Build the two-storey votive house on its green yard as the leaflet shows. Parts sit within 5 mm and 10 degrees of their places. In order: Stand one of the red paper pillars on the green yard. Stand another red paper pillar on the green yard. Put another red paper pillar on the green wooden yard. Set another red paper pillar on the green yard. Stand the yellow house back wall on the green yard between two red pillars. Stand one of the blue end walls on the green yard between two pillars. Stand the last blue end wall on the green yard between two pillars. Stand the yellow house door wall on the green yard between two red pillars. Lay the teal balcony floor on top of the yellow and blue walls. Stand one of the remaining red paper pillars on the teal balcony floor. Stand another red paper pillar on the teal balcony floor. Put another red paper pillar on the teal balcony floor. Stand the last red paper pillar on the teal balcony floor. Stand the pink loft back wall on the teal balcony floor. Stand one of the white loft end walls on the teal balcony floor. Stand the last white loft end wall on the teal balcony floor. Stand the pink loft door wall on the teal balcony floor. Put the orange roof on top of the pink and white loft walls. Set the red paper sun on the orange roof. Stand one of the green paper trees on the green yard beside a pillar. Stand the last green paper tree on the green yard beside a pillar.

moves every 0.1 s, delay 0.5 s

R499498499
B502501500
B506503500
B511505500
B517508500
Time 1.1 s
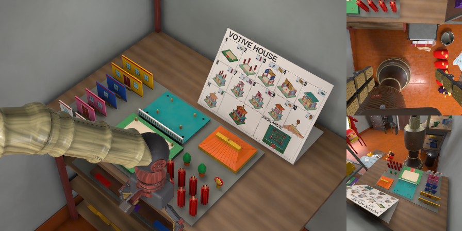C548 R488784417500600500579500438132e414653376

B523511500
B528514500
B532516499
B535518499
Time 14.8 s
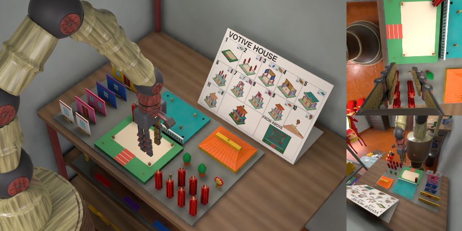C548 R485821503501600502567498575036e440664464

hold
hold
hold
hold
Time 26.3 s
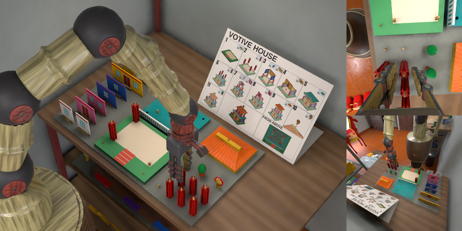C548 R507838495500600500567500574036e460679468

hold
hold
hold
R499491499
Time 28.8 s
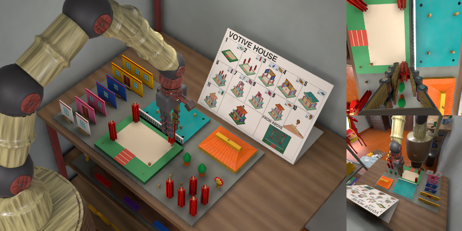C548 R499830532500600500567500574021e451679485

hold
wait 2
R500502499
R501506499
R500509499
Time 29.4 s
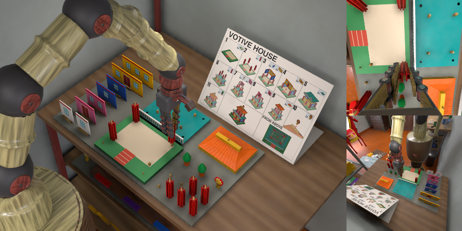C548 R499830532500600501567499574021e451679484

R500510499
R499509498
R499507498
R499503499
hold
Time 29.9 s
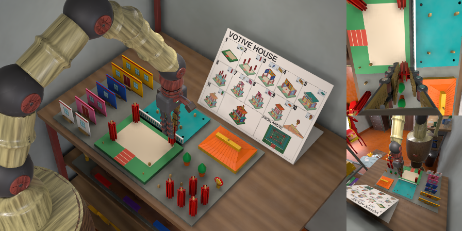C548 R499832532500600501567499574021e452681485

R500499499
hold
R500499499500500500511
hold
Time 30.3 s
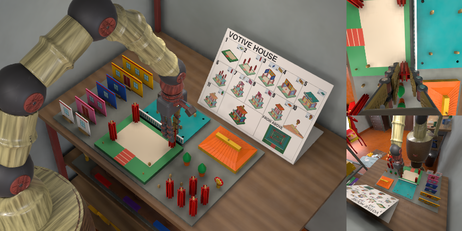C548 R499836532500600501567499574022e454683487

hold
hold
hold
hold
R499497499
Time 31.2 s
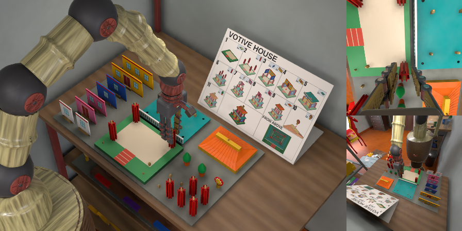C548 R499836532500600501567499574032e454683487

R499463490
R499467482500500500503
R499478473
R499490464
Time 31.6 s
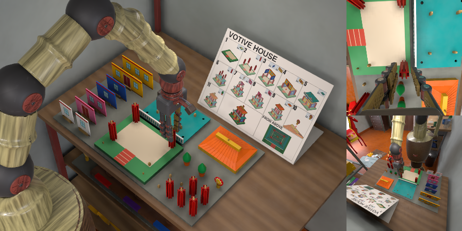C548 R499830532500600501567499574033e451680484

R499499455
R499503449
R498505445
R498505446
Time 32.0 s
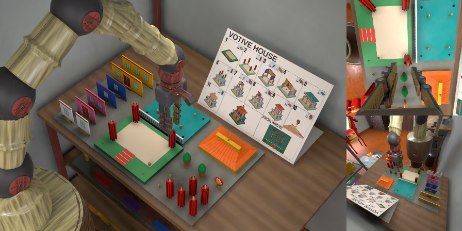C548 R499818527501600501567498574033e447672478

R498504453
R498505461
R499509472
R499514480
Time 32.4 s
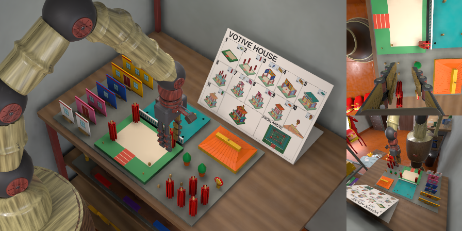C548 R498818507500600501567499574036e445668468

R499514489
R499510495
R499504499
hold
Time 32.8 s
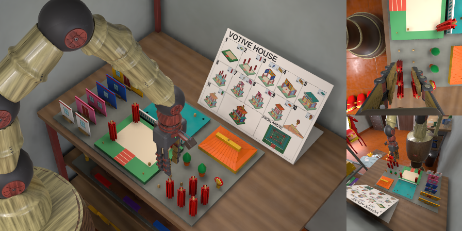C548 R498821488500600502567499574036e445666459

hold
hold
hold
hold
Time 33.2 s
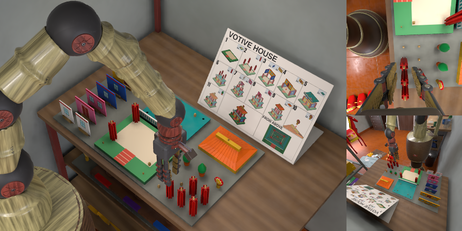C548 R498827484500600501567499574036e449668458

hold
R499499500
hold
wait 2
R499505500
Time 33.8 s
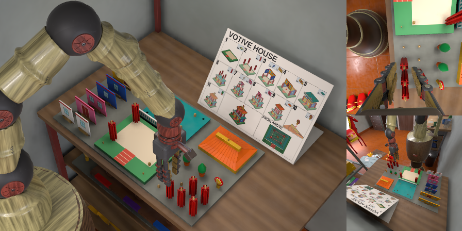C548 R498827484501600501567499574036e449668459

R499512499
R499521499e517514510
R499525500e519517512
R499521500e515515510
R498513499500500499483e509511506
R499505499e505506504
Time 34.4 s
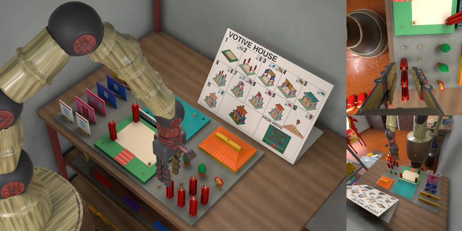C548 R497829484500600501567499574036e450669459

R498502499e504505503
Re503504503
hold
hold
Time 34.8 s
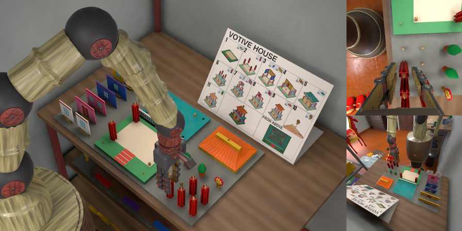C548 R498839485500600500567500574036e456675463

hold
hold
hold
R499492499
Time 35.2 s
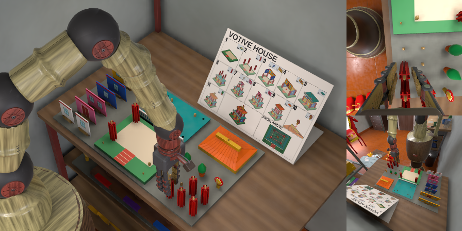C548 R497840484501600500567499574032e457676463

R499484500
R497475503
R494470507
R489475516
R483483524
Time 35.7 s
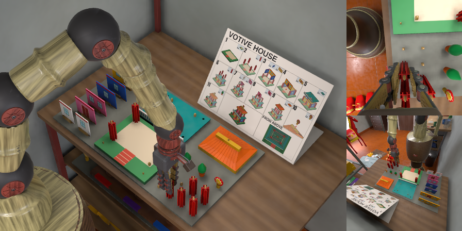C548 R497840484501600500567499574021e457676463

R479489534
R476492539
R476494537
R479495531
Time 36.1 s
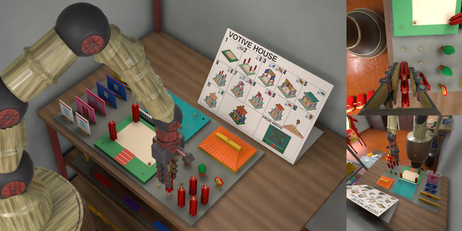C548 R497831486501600501567499574021e451670461

R483501523
R488508516
R493512509
R498510503
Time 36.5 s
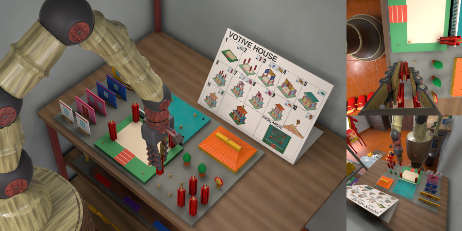C548 R488826499501600500567499574021e444667466

R500505500
hold
hold
hold
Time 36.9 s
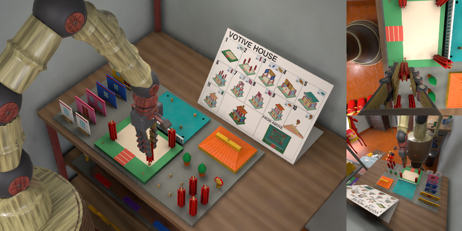C548 R480827511501600500567499574021e441669474

hold
hold
hold
R500499498
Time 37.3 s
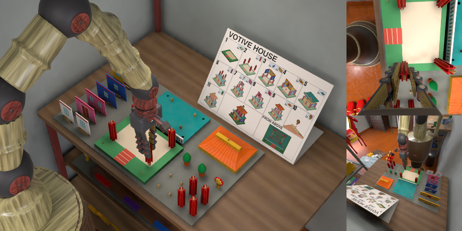C548 R480830512501600500567499574021e442670474

hold
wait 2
R500502500
R500505500
R500508499
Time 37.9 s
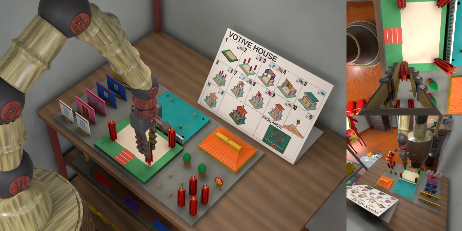C548 R480830512501600501567499574021e442670474

R500509499
R499509499
R499508499
hold
hold
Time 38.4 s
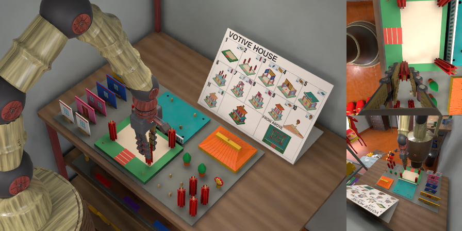C548 R480831512501600500567499574021e443671475

hold
R500499499500500500511
hold
hold
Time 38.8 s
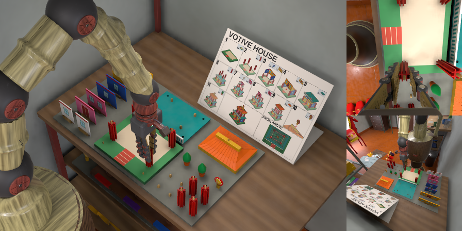C548 R480836512501600500567499574021e445674477

hold
hold
hold
R500495499
R500489499
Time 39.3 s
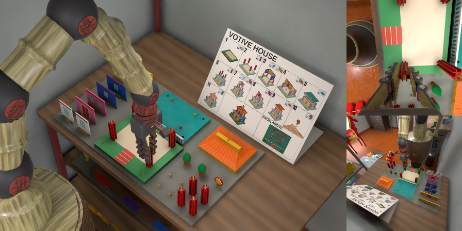C548 R480836512501600500567499574022e445674477

R500478499
R499468499
R499463505
R498464514
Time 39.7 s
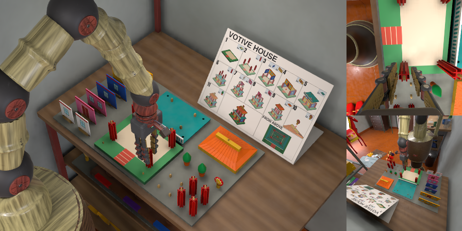C548 R480836512501600500567499574033e445674477

R496473524500500501487
R496485533
R495496542
R493501550
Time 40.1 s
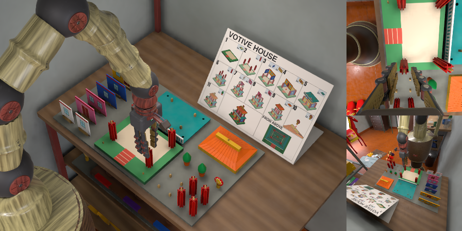C548 R480826512501600501567499574033e441669473

R492503555
R491504559
R491504560
R491505560
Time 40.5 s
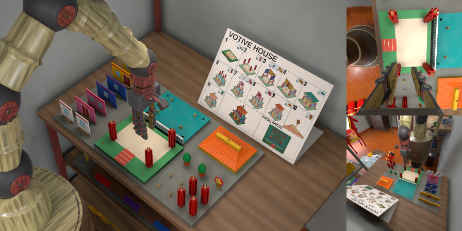C548 R479817524501600500567499574033e436665473

R492504561
R492505561
R492504561
R491504561
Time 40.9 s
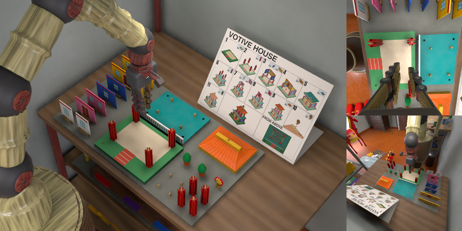C548 R475819548500600500567500574020e436671487

R492504560
R493504557
R493504551
R494503543
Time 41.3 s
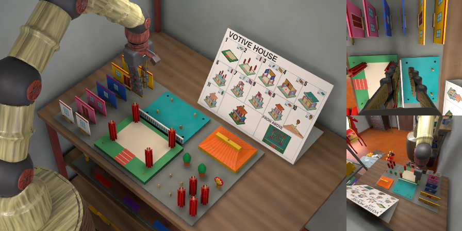C548 R471821579500600499567500574020e435685506

R496505533
R497510524
R498513514
R500512505
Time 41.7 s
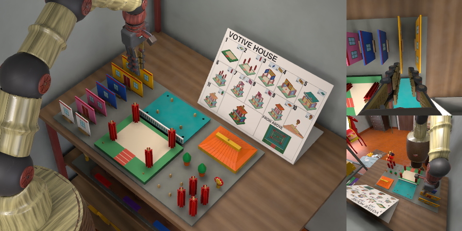C548 R468823601500600499567500574020e435695517

R501506501
hold
hold
hold
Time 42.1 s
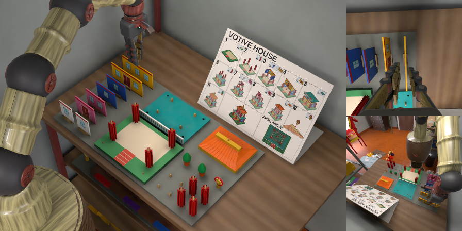C548 R466827615500600500567500574020e434707526

R500499498
R500501498
R501505498
R501511498
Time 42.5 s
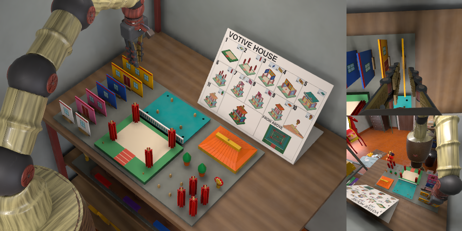C548 R466830616500600501567499574020e434711528

R500516497
R500516497
R500511498
R500505498500500500480
R500503498
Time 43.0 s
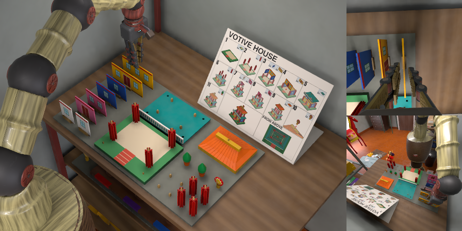C548 R466832616500600501567499574020e434711528

hold
hold
R500498499
hold
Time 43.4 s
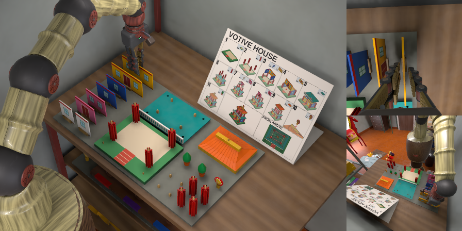C548 R466839616500600501567500574020e435716529

hold
hold
hold
hold
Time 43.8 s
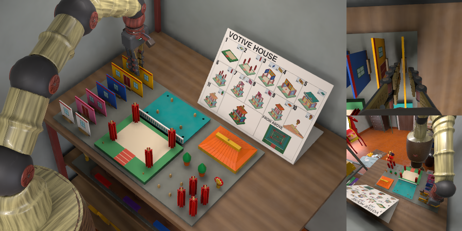C548 R466840616500600500567500574017e435716530

hold
R500497497
hold
hold
